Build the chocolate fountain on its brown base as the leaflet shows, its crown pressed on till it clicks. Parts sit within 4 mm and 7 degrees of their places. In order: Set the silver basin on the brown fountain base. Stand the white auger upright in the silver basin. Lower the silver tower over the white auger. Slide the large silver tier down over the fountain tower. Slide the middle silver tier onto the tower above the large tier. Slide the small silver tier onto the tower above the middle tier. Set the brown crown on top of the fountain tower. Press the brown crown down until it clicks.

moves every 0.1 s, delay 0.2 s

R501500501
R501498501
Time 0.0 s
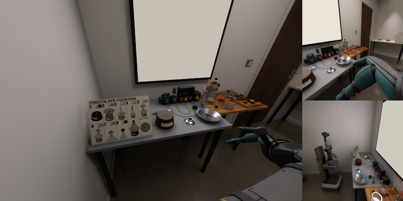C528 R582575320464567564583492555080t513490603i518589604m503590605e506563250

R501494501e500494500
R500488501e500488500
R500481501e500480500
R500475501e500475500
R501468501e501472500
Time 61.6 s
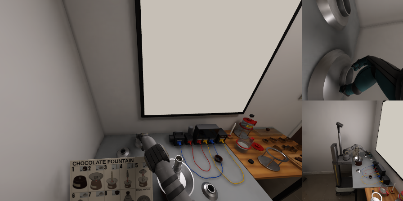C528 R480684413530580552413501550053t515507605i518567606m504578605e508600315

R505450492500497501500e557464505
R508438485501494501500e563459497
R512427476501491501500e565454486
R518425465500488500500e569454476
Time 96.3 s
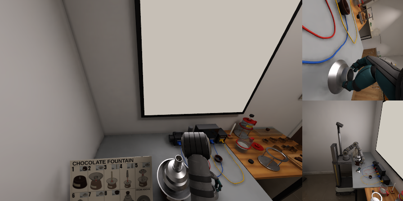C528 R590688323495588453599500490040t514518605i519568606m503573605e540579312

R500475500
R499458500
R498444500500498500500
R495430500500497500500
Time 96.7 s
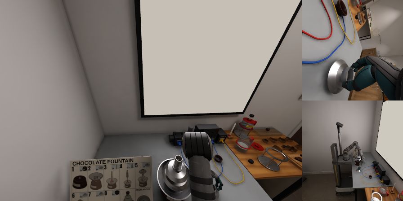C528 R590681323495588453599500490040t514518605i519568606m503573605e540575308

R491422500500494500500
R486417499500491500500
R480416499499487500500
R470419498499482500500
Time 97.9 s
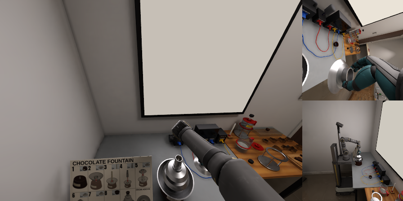C528 R559613322526588461584500555040t514518605i519568606m503573605e546557249

R442491512500470500500
R450504512499475500500
R461511511500480500500
R475511508500487500500
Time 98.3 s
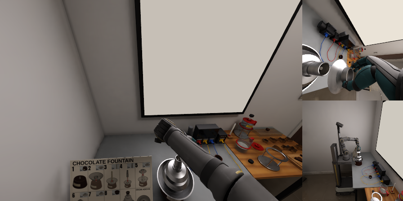C528 R543608324536588470564500577040t514518605i519568606m503573605e547557247

R487508505
R495505503
hold
R500501501500500501500
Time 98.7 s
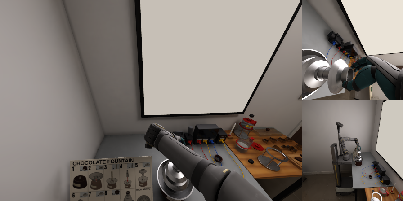C528 R535611327541588476552499585040t514518605i519568606m503573605e546557250

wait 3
R501500501
R501502501
R500504501
R500505501499500499500
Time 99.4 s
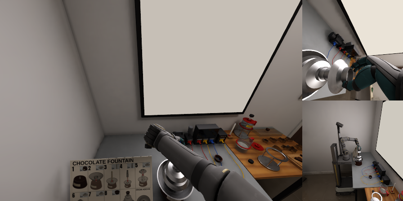C528 R534611327540588476552500585040t514518605i519568606m503573605e546557250

R499506500
R499507500
R499508500
R500508500
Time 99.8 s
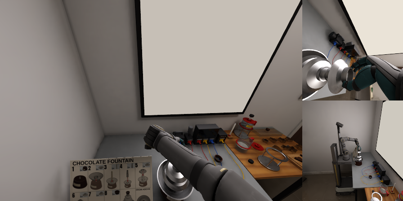C528 R534613327541588475552500585040t514518605i519568606m503573605e546556250

R500508500500500499500
R500508501
R500508501
R501508501
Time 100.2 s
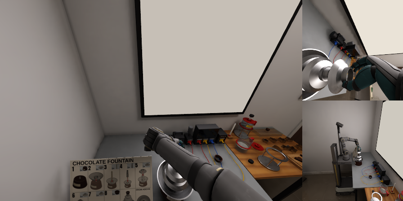C528 R534616326541588475552500585040t514518605i519568606m503573605e545556251

R501507501
R501507501
R501507501
R501507501
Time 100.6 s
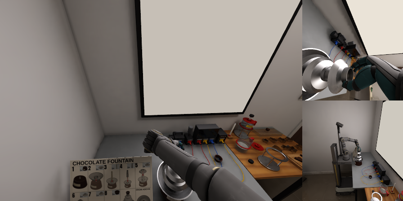C528 R534618327542587475552499585040t514518605i519568606m503573605e545556251

R501508501
R500508501
R500508501
R500507500
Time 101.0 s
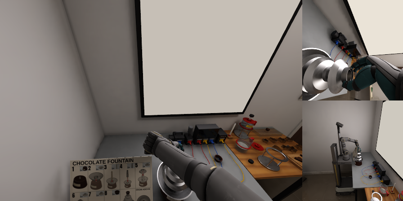C528 R534621327542587475552499585040t514518605i519568606m503573605e544556252

R501507500
R501508500
R501508501
R501508501
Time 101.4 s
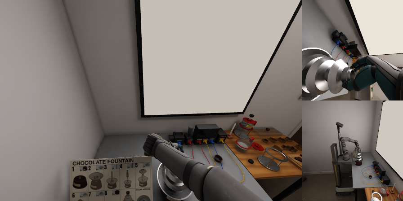C528 R534623326542587475552499585040t514518605i519568606m503573605e544556253

R500507501
R500507501
R500507501
R501507501
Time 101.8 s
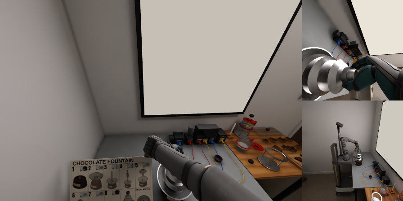C528 R534626327542587475552499585040t514518605i519568606m503573605e543556254

R501506501
R501504501
hold
R501502500
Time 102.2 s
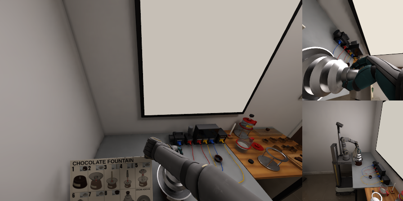C528 R534628327542587475552499585040t514518605i519568606m503573605e543555254

R501500501
hold
hold
hold
hold
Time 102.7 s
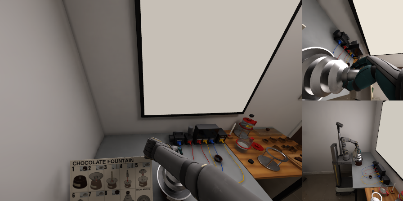C528 R534628327542587475552499585040t513518605i519568606m503573605e543556254

hold
R501500500t500500499i500493500
Rt500500499i500499500
Rt500499500i500501500m500501500
Ri500503500m500502500
Rt500499500i500503500m500503500
Rt500498500i500503500m500504500
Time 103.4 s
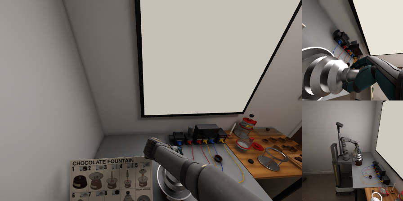C528 R534628327542587475552499585044t513516605i519570607m503574605e543556254

Rt500490499i500507499m500508500
Rt500488499i499505499
Rt500491499i499502499m500503500
Rm500498500
Rt500499500m500496500
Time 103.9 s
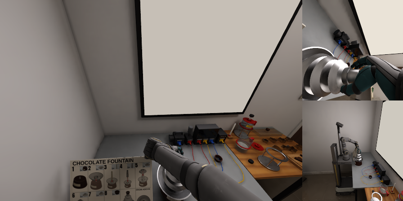C528 R534628327542587475552499585060t513506605i519576606m503582605e543556254

Ri500499500m500496500
Rm500496500
Rm500496500
hold
Rm500499500
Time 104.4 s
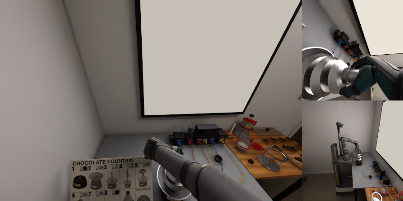C528 R534628327542587475552499585059t513504604i518575605m503577605e543556254

Rt500498500i500502500m500502500
R500498501
R498496502
R495488504
R492478508
R491464513499498501500
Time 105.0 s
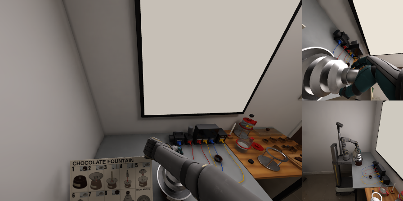C528 R534627327542587475552499585061t513503604i518576605m503577605e543556254

R493452518499497502500
R503445522499494503500
R515444526499492504500
R534451529498489505500
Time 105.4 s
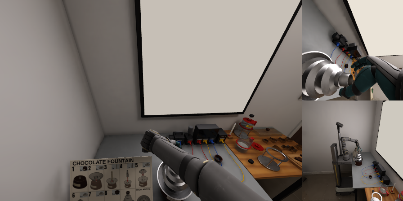C528 R531616331541588476550501586061t513502604i518576605m503577605e543555255

R550460532498486506500
R564472536497484507500
R572483539498483508500
R574496545498483507500
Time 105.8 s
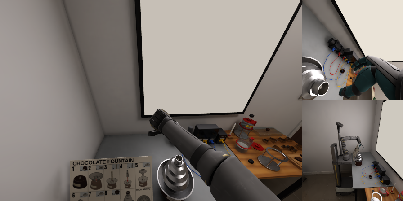C528 R541601340538590478539506592061t513502604i518576605m503577605e545556253

R572507550498483506500
R569521552499485504500
R566532550500487503500
R567542542502490502500
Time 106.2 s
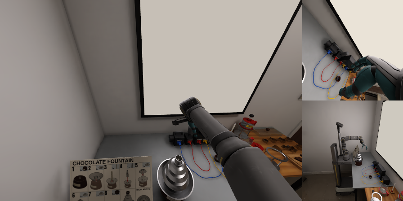C528 R560599352534592481523511597061t513502604i518576605m503577605e544555257

R568548533503492501500
R569553523504494501500
R570555516505495500500
R569559509505495500500
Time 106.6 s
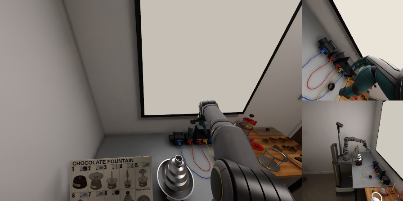C528 R584612367533593486509511599061t513502604i518576605m503577605e540557277

R568561505505496500500
R564566502505496501500
R560569501504497501500
R553574500504497501500
